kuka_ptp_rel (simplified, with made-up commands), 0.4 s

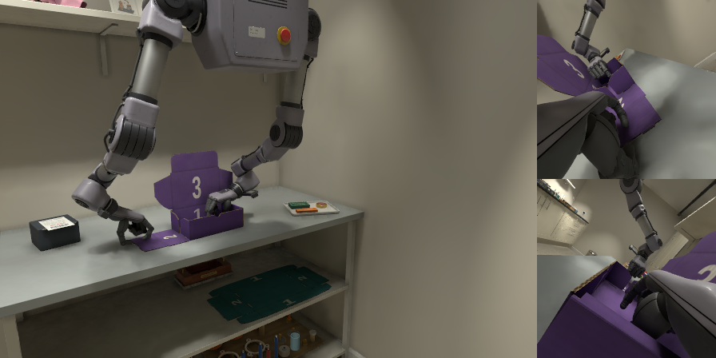R joints -3 -8 69 56 -80 -112, 274 -1 25, -3 44 -90, -5 90 44, 14, tips 15 26 123, 22 67 125, 5 43 74, -11 40 66, -27 37 59. L joints -11 20 79 67 -74 -106, 255 285 13, 1 -12 -99, -7 99 -12, 16, tips 15 -25 108, 23 -68 109, 5 -43 74, -11 -40 66, -27 -38 59. Torso joints 678. Base. Camera -894 579 461, 79 -57 -21, -58 -81 0

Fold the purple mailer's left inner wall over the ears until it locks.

R: GRIP(35.7)
L: PTP_REL {A1 1.34, A2 -1.22, A3 -3.17, A4 -0.78, A5 0.63, A6 -1.87}
L: GRIP(15.8)
